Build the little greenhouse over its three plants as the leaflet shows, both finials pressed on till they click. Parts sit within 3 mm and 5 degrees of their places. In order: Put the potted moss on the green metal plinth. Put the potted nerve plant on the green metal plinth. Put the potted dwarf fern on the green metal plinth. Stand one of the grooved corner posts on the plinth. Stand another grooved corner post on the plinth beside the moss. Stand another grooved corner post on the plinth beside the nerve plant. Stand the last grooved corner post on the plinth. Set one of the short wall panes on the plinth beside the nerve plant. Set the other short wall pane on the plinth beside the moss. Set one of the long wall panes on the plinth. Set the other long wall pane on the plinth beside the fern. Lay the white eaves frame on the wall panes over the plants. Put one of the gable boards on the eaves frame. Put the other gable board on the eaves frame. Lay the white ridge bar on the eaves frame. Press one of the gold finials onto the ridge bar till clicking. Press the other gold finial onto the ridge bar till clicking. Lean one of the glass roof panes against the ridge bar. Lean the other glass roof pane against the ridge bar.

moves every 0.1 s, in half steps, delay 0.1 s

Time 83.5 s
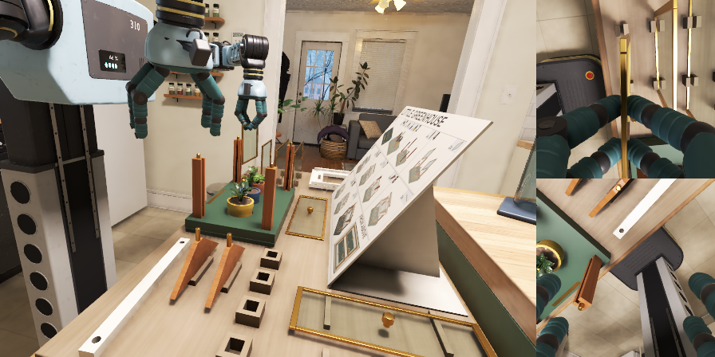C518 R471513354491597521408500460095t519444631i519555632m481555631r481444631e412467298 L493522466500600500591500458000t519506631i519493631m481493631r481506630e466470535

R491496455511614502500 L473380381500566502500
R489496459510608500500t500497499i500503499 L471384379500566502500
R491498467510590498500 L474402375498566502500
R493500477508570498500 L480426367500564502500
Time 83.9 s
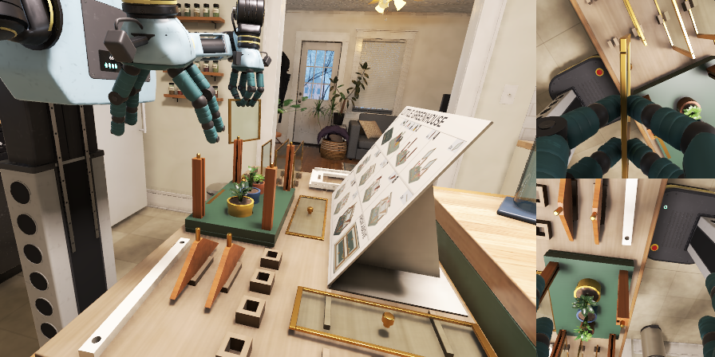C518 R471513348504596527401500515112t519434631i519566631m481566631r481434631e401469296 L490505449499600501573501432000t519506631i519493631m481493631r481506630e477463523

R497500486504542499500 L490456355498564502500e562460356
L500478343498564500500
L506496333498562500500
L510506330498562498500
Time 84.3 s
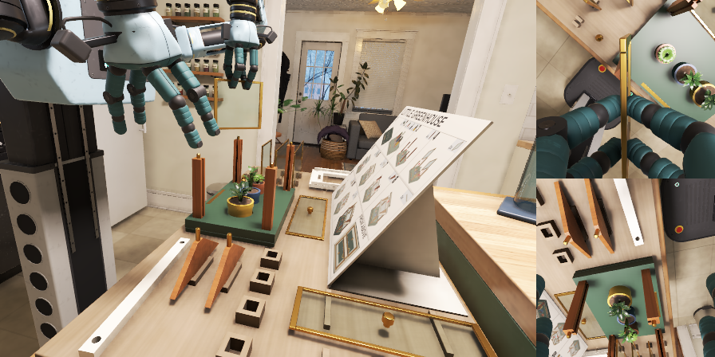C518 R470513344514595528411500545112t519434631i519566631m481566631r481434631e395471296 L488496427499600502545503411000t519506631i519493631m481493631r481506630e488456501

L510512330498562498500
L510514332498562498500
R496498503 L511514336498562498500
L510514345498558498500
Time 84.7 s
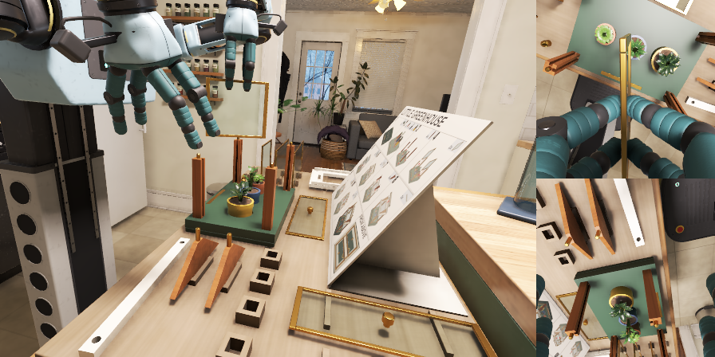C518 R470513344514595527411500545112t519434631i519566631m481566631r481434631e395471296 L490497396499600503507504400000t519506631i519493631m481493631r481506630e490456466

L509514369497550496500
L507514398497538496500t500476485i500537472
L504510440495524497500
hold
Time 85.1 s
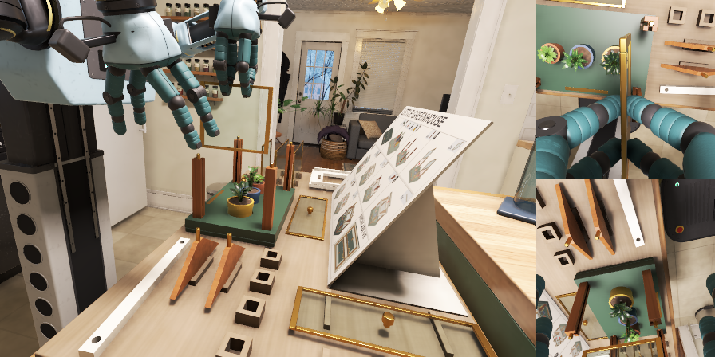C518 R470513344514595527411500545112t519434631i519566631m481566631r481434631e395471296 L491499375499600504480504402000t519506631i519493631m481493631r481506630e483457447

hold
hold
hold
hold
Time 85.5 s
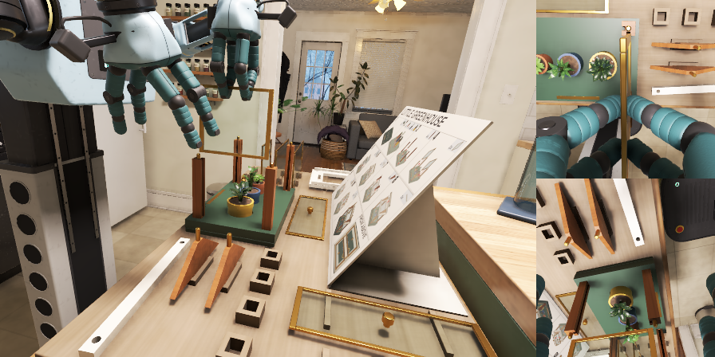C518 R470513344514595527411500545112t519434631i519566631m481566631r481434631e395471296 L491500373500600502477502403000t519506631i519493631m481493631r481506630e483457447

L500502502500502500500
L501506504
L501512506500504500500
L500512508
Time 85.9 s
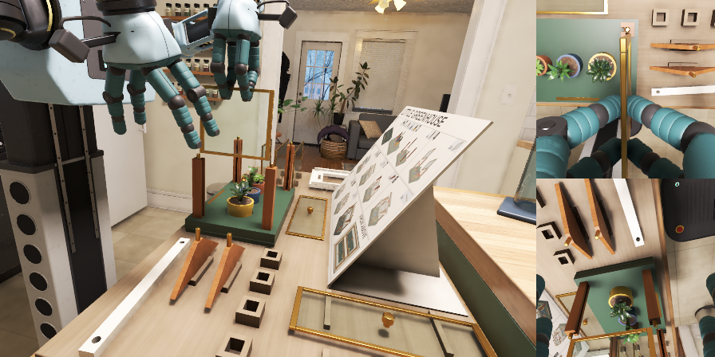C518 R470513344514595528411500545112t519434631i519566631m481566631r481434631e395471296 L492501372500600502476502403000t519506631i519493631m481493631r481506630e483458447

L499508506
hold
hold
hold
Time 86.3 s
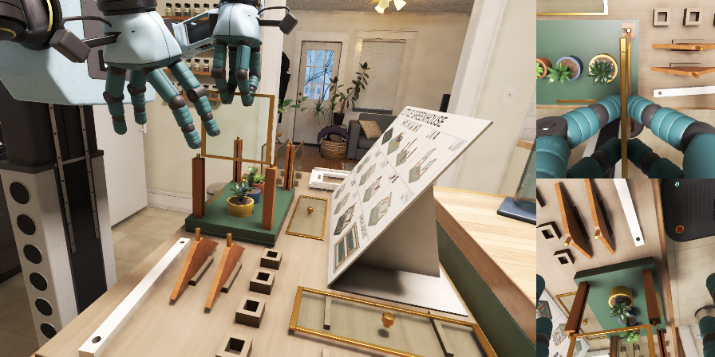C518 R470513344514595528411500545112t519434631i519566631m481566631r481434631e395471296 L492502373500600502475502403000t519506631i519493631m481493631r481506630e484458447

L497500505
hold
L497502507
L497504505
L497506505
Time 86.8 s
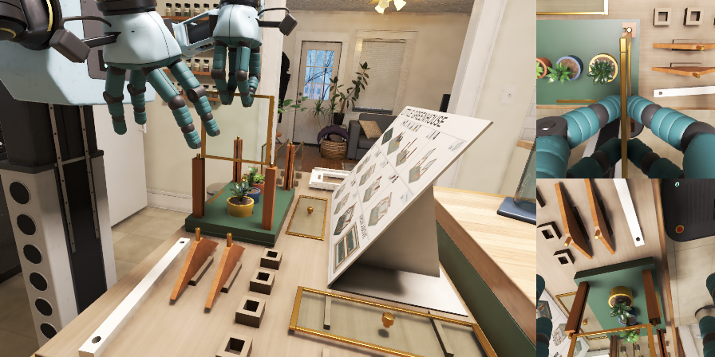C518 R470513344514595527411500545112t519434631i519566631m481566631r481434631e395471296 L492503373500600502475502403000t519506631i519493631m481493631r481506630e484459448

L498510502
L498512502
L498512502
hold
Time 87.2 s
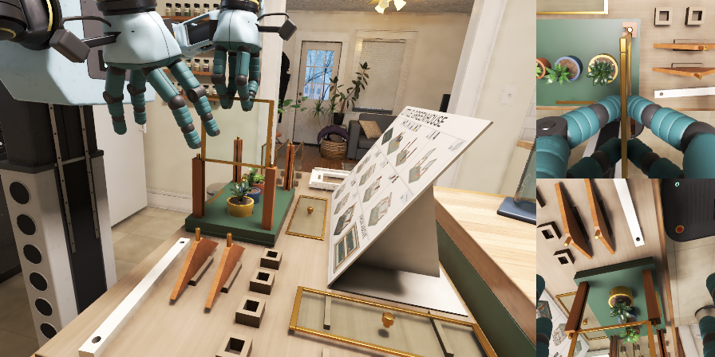C518 R470513344514595527411500545112t519434631i519566631m481566631r481434631e395471296 L492505373500600503475503403000t519506631i519493631m481493631r481506630e484459448

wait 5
L499500504
hold
Lt500477486i500537471
L499498504
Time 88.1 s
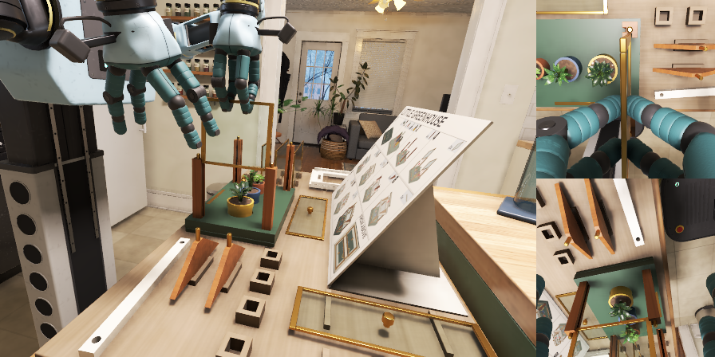C518 R470513344514595527411500545112t519434631i519566631m481566631r481434631e395471296 L492506373500600502475502403000t519506631i519493631m481493631r481506630e484460448

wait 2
L496520503
L496546503502502500500
L498578500
L498598498504500499500
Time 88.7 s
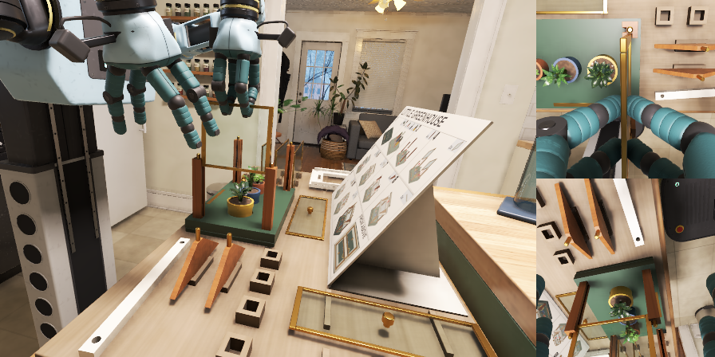C518 R470513344514595527411500545112t519434631i519566631m481566631r481434631e395471296 L492508374500600503475503403000t519506631i519493631m481493631r481506630e485461448

L498606498
L496604499502500500500
L496586501502500500500
L496566503t500482490i500530480m500529481r500474483
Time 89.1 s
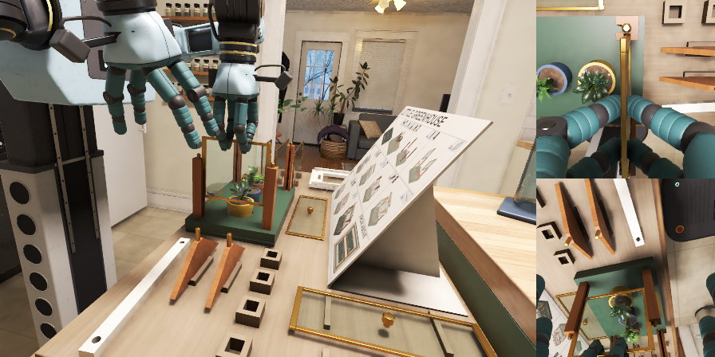C518 R470513344514595527411500545112t519434631i519566631m481566631r481434631e395471296 L492527373500600505475505403000t519506631i519493631m481493631r481506630e485470447

L498540502t500494497i500511495m500511495r500490496
Lt500501500i500499500m500499500r500501500
Lt500503500i500497500m500497500r500503500
Lt500505500i500495500m500495500r500505500
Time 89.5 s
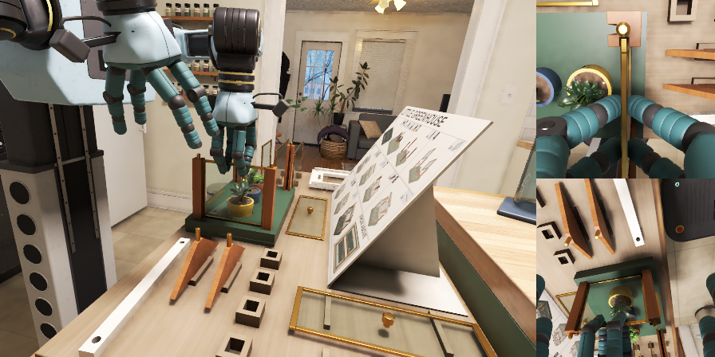C518 R470513344514595527411500545112t519434631i519566631m481566631r481434631e395471296 L492533373500600505475505403001t519508631i519491631m481491631r481508631e485473446

Lt500507500i500494500m500494500r500507500
Lm500495500
Lt500503500i500498500m500497500r500503500
L498494502m500499500
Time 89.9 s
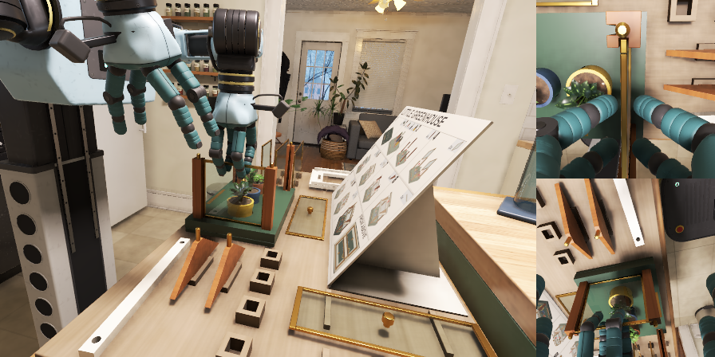C518 R470513344514595528411500545112t519434631i519566631m481566631r481434631e395471296 L492534373500600505475505403013t519515631i519485631m481486631r481515631e485473446

L498474502
L499454504500498500500t500501500i500499500m500499500
L501442526500488500500
L506442556498474500500
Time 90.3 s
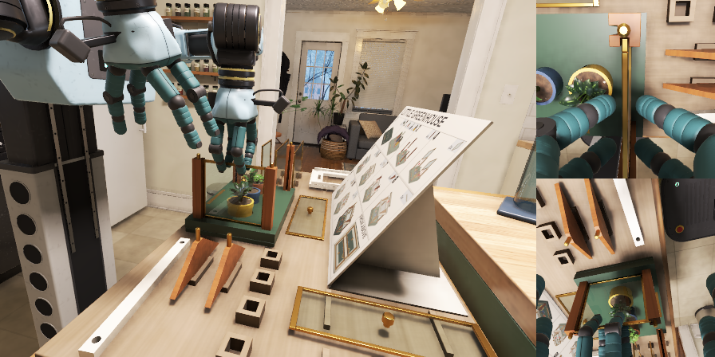C518 R470513344514595528411500545112t519434631i519566631m481566631r481434631e395471296 L492530373500600505476505403014t519515631i519485631m481485631r481515631e485470447

L512448596498458498500
L516450627496444499500
L519460649498434500500
L521470661498428500500
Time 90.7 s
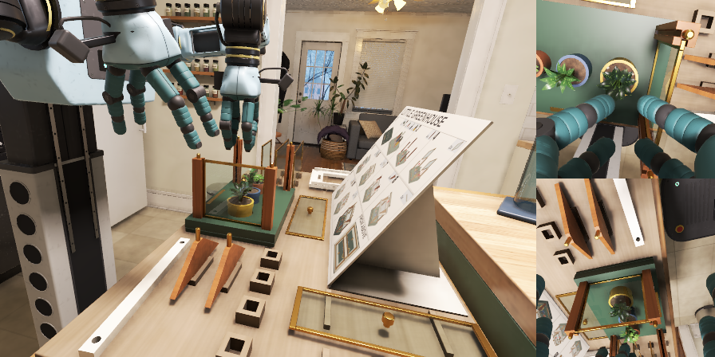C518 R470513344514595528411500545112t519434631i519566631m481566631r481434631e395471296 L494521387501600503498503400015t519516631i519484631m481484631r481515631e492466466

L522490663498424500500
L520508665498420500500
L520526663498418500500e478506658
L520536663498420500500
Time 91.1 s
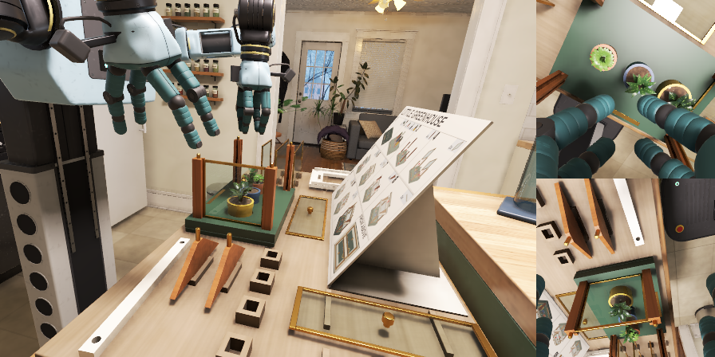C518 R470513344514595528411500545112t519434631i519566631m481566631r481434631e394471296 L498519409500600501534501406015t519516631i519484631m481484631r481515631e493465486

L520542663498422500500
L519540661498426500500
L520538663500428500500
L519534661500432498500
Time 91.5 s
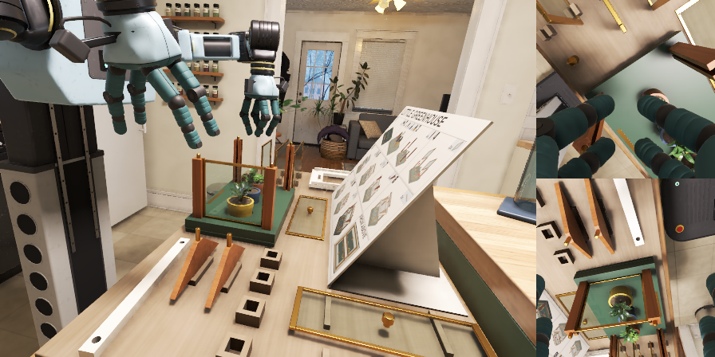C518 R470513344514595528411500545112t519434631i519566631m481566631r481434631e394471296 L502526438501600498574498433015t519516631i519484631m481484631r481515631e483469517

L517530660502436498500
L515524652502440498500
L513520630502450500500
L509516600502460500500
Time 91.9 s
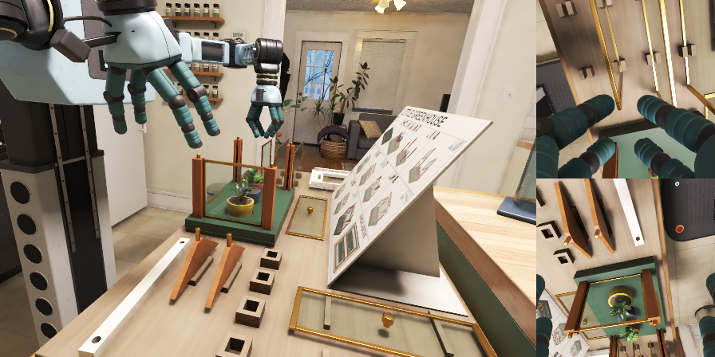C518 R470513344514595528411500545112t519434631i519566631m481566631r481434631e394471296 L505530460502600498591497459015t519516631i519484631m481484631r481515631e471472531

L505510562502476500500
hold
L500502510
hold
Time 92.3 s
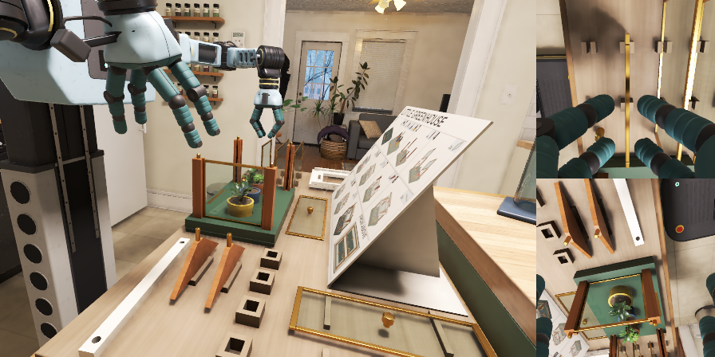C518 R470513344514595527411500545112t519434631i519566631m481566631r481434631e395471296 L507532473503600499597497476015t519516631i519484631m481484631r481515631e462473537

hold
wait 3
L498500498
hold
hold
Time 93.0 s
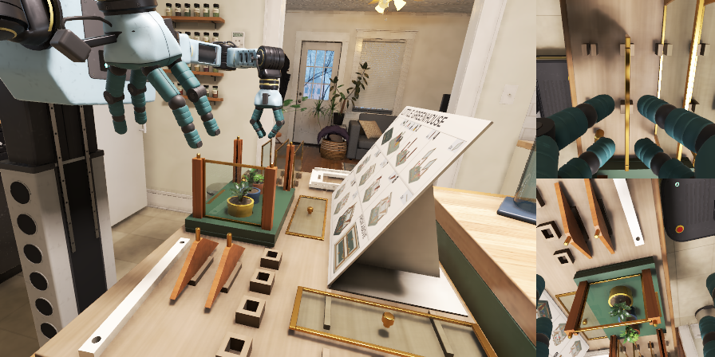C518 R470513344514595527411500545112t519434631i519566631m481566631r481434631e395471296 L507532473503600499597497476015t519516631i519484631m481484631r481515631e463473537

hold
L500518500500498502500
L502536500501498506500
L502546500
L502544502t500495500i500506500m500506500r500496501
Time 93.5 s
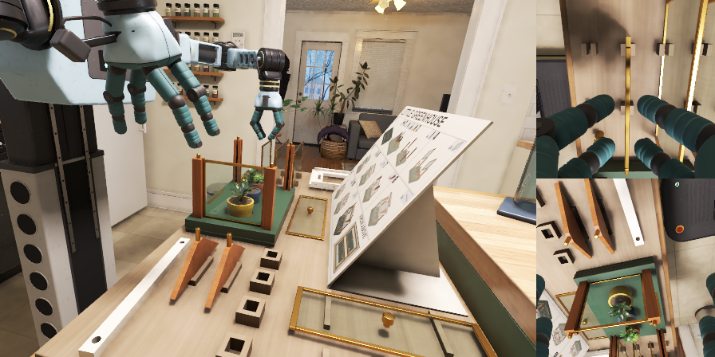C518 R470513344514595527411500545112t519434631i519566631m481566631r481434631e395471296 L507536473501600500597499477015t519516631i519484631m481484631r481515631e464474536

L500530502
Lt500495500i500506500m500506500r500496500
Lt500495500i500506500m500506500r500494500
Lt500495500i500506500m500506500r500494500
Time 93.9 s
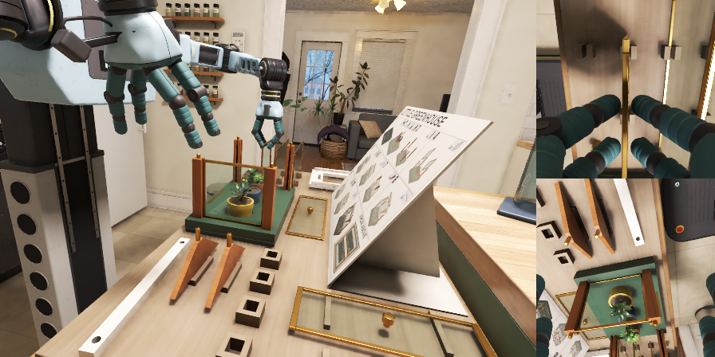C518 R470513344514595527411500545112t519434631i519566631m481566631r481434631e395471296 L508540473500600500597500477005t519511631i519489632m481489631r481511631e465475536

Lt500495500r500494500
Lt500495497i500509496m500509496r500492496
L498500500t500486492i500523486m500523486r500478487
Lt500478486i500535475m500534475r500467476
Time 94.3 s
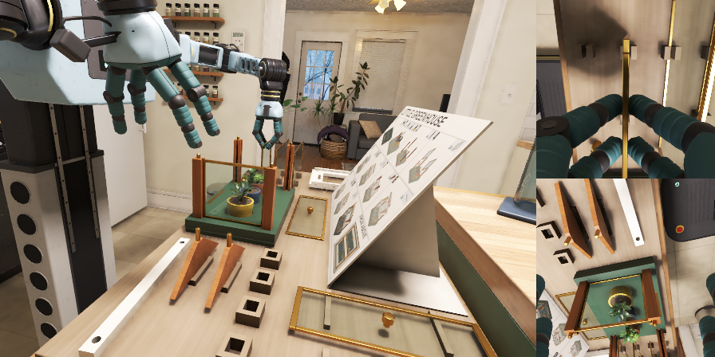C518 R470513344514595527411500545112t519434631i519566631m481566631r481434631e395471296 L508541473500600500597500477000t519508631i519492632m481492632r481508632e464475536

Lt500476484i500536472m500536472r500465473
L498494500t500477485i500535473m500535473
L498474500t500477486r500466474
Re504500499 L498450498500502500500e498482500
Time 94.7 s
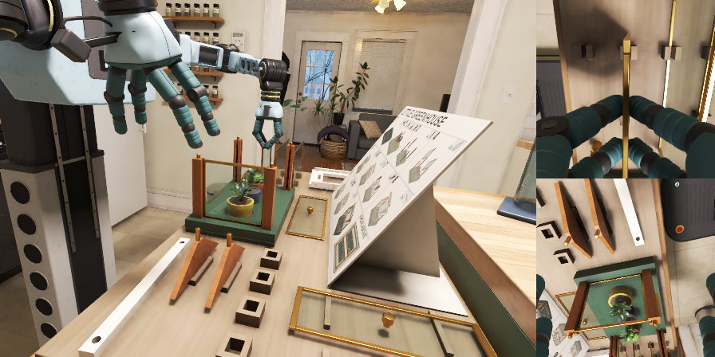C518 R470513344514595527411500545112t519434631i519566631m481566631r481434631e395471296 L508541473500600500597500477000t519507630i519494631m481494631r481507631e464475536

L497426496500514500500
L496408489500532500500
L487392468500560502500
L480378445500586502500
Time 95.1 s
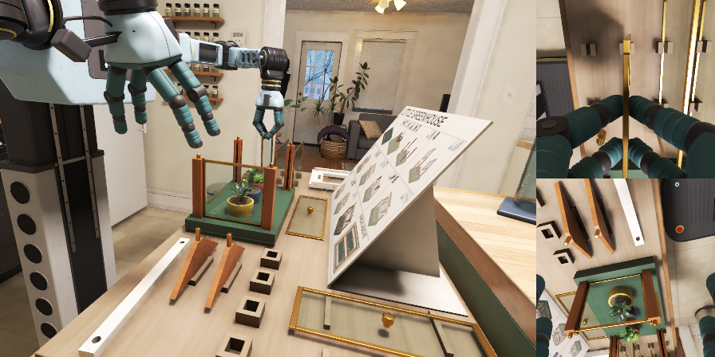C518 R470513344514595527411500545112t519434631i519566631m481566631r481434631e395471296 L507529472500600500595500468000t519507630i519494631m481494631r481507631e465471536

L478378423500604502500
L478384406502612502500
L486404386502618502500e576448415
L493424371502620502500
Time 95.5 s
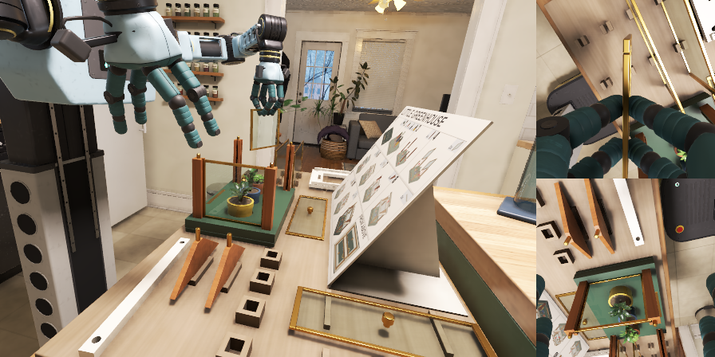C518 R470513344514595527411500545112t519434631i519566631m481566631r481434631e395471296 L504510460500600501563501423000t519507630i519494631m481494631r481507631e474465527

L501444359502620502500
L503460360500614500500
L503474379500596500500
L501488406498572500500
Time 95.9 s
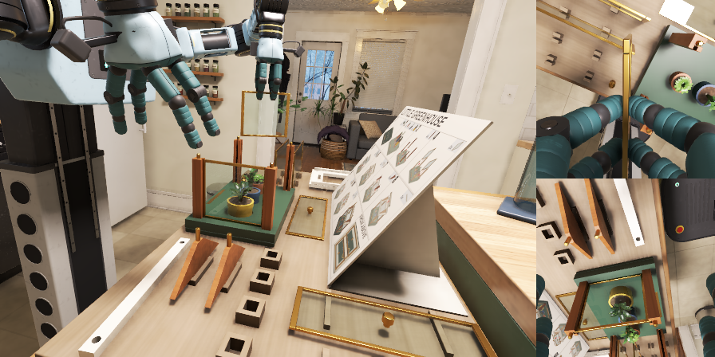C518 R470513344514595527411500545112t519434631i519566631m481566631r481434631e395471296 L505501441500600503510503401000t519507630i519494631m481494631r481507631e484459512

L500496443498544498500
hold
hold
Lt500478487
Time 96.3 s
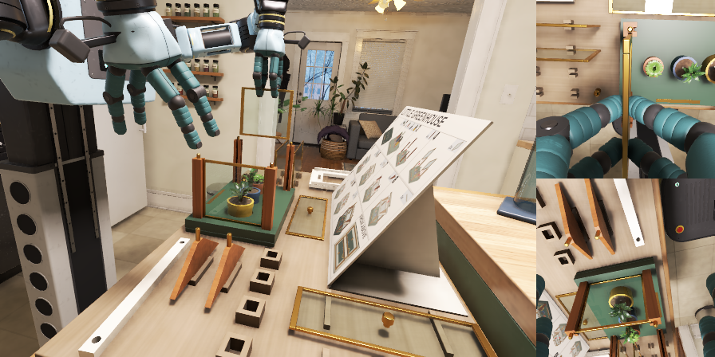C518 R470513344514595527411500545112t519434631i519566631m481566631r481434631e394471296 L505500428500600503478503403000t519507630i519494631m481494631r481507631e488458501

hold
hold
L498502502
L497506505
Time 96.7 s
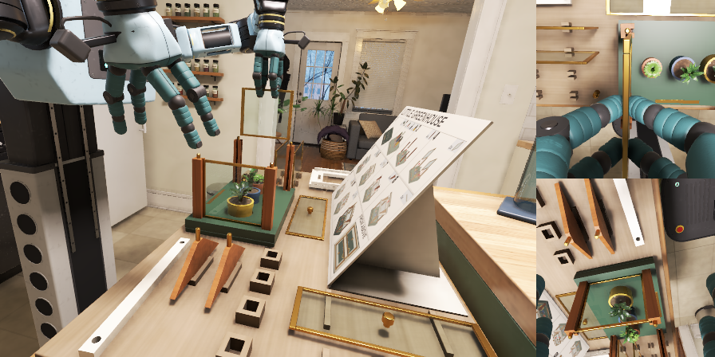C518 R470513344514595527411500545112t519434631i519566631m481566631r481434631e394471296 L505500428501600502477502403000t519507630i519494631m481494631r481507631e488459501

L498510509
L498512509
hold
hold
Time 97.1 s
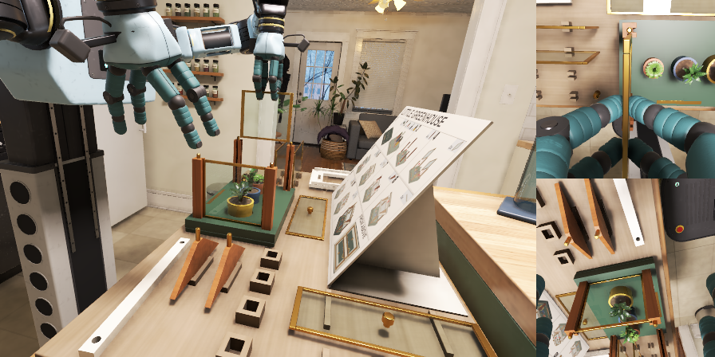C518 R470513344514595527411500545112t519434631i519566631m481566631r481434631e394471296 L505502429501600502477502403000t519507630i519494631m481494631r481507631e488459502

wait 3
L497500505
L497502505
L498504502
L498508502
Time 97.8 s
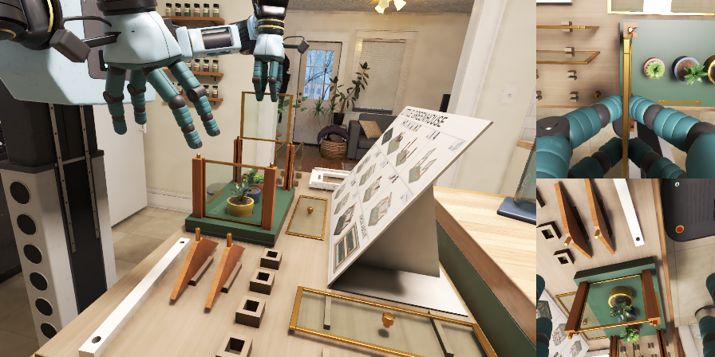C518 R470513344514595527411500545112t519434631i519566631m481566631r481434631e394471296 L505503430501600502477502403000t519507630i519494631m481494631r481507631e488460502

L498510502
L498512502
L498512502
hold
